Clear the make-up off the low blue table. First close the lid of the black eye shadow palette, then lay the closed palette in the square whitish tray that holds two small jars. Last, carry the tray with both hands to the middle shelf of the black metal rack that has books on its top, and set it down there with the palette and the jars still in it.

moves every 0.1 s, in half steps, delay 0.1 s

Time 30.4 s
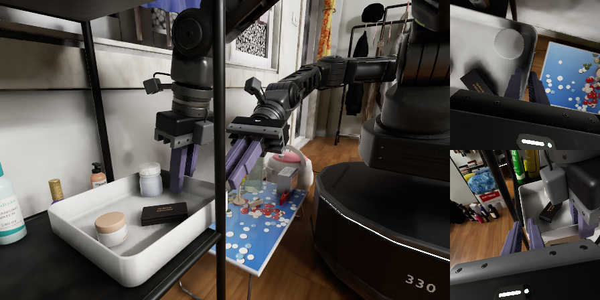C516 R505536336450546427418500557014e593485448 L481548351481597512555500584016e564439323

R526462534 L492496488497500503500
R526456534501498502526 L492496486495498504500
R526454534 L489494482493498506500
R523458531500498500500 L487494477490498507500
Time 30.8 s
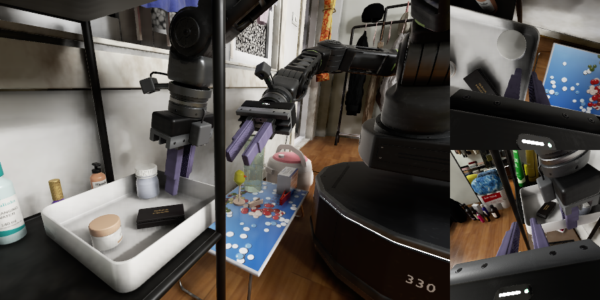C516 R510527344449546427417498556032e595472457 L479548348479597509554504584017e564438324

R521470521 L485494475488496508500
R514482513 L483496476486496510500
L484496473484496511500
L484496473486496510500
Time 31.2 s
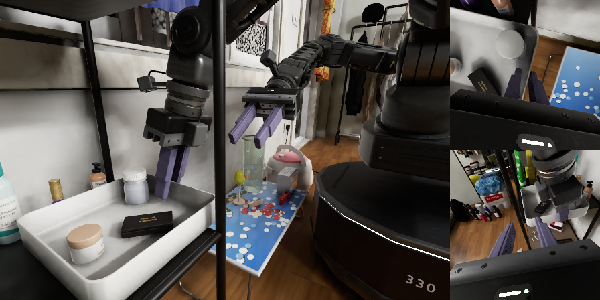C516 R512523347450546427417498556040e596468461 L475547342472596498551517584017e564436327

L485494475488496510500
L488494479490496507500
L491494484491498507500
L492496488493498506500
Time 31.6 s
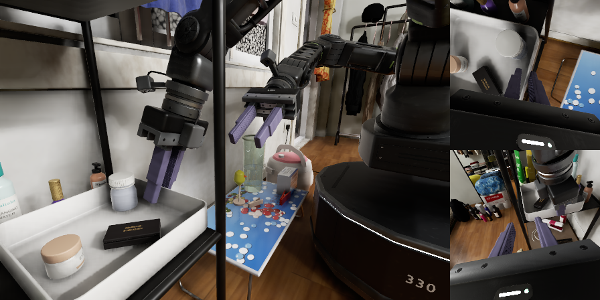C516 R512523347450546427417498556040e596469461 L472547338467594490548526584017e563435329

L493496491
L498496494498500501500
hold
hold
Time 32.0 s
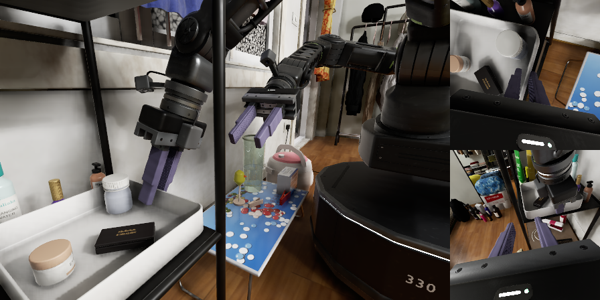C516 R512523347450546427417498556040e596469461 L472547336466593488547528583017e563435329

L500498500
hold
L502490501
L509478504
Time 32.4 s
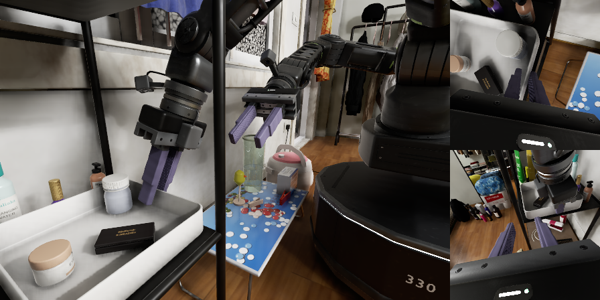C516 R512523347450546427417498556040e596469461 L472546336466593488547528583016e563435329

L514466506
L518458512
L522462527500500500511
L525478553
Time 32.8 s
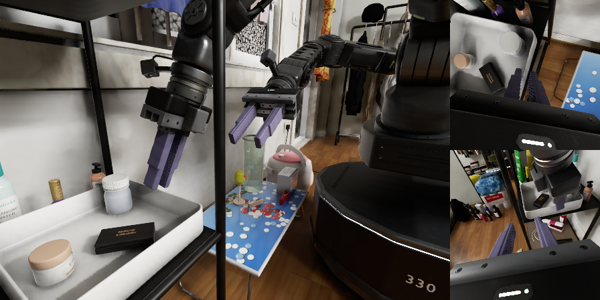C516 R512523347450546427417498555040e596469461 L475538340466593488547528583016e568428333

L524490570500500500520
L524494570
L523494560500500500522
L516496543
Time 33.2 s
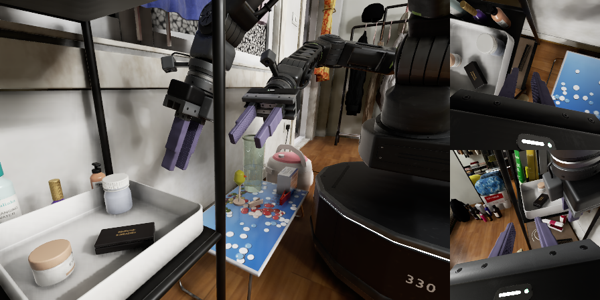C516 R512523347450546427417498556040e596469461 L480537354465593488547529583036e569425338

L509498524
hold
hold
hold
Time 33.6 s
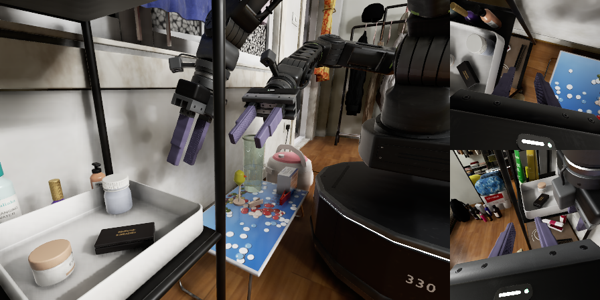C516 R512523347450546427417498556040e596469461 L481537357466593488547529583040e568425338

hold
hold
L502496501
hold
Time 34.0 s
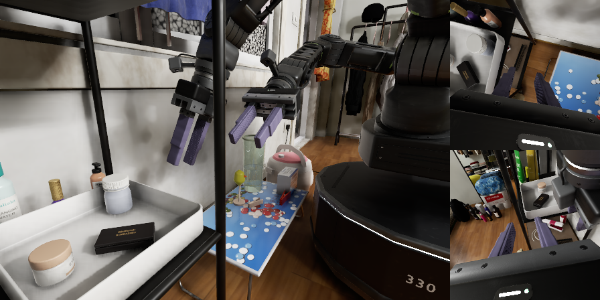C516 R512523347450546427417498556040e596469461 L481537357466593488547528583040e569425338

hold
hold
hold
hold
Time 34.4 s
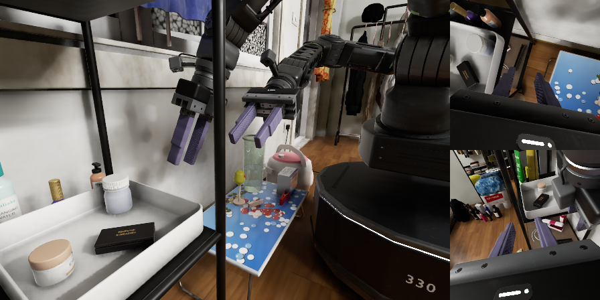C516 R512523347450546427417498556040e596469461 L481537357466593488547528583040e569425338

hold
hold
hold
hold
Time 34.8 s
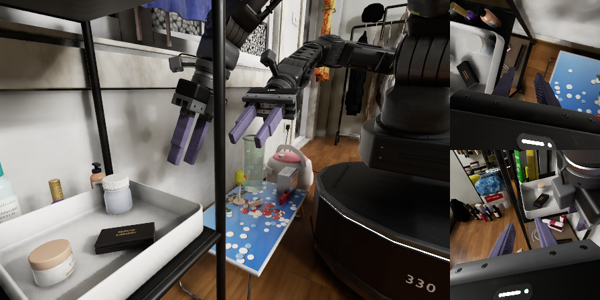C516 R512523347450546427417498556040e596469461 L481537357466593488547528583040e569425338

hold
hold
hold
hold
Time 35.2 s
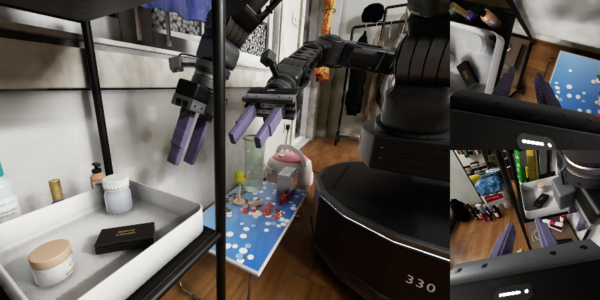C516 R512523347450546427417498556040e596469461 L481537357466593488547528583040e569425338

hold
hold
hold
hold
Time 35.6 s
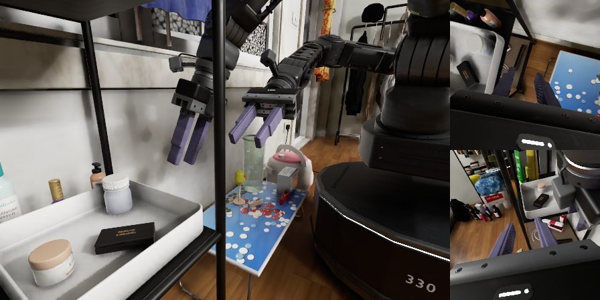C516 R512523347450546427417498556040e596469461 L481537357466593488547528583040e569425338

done
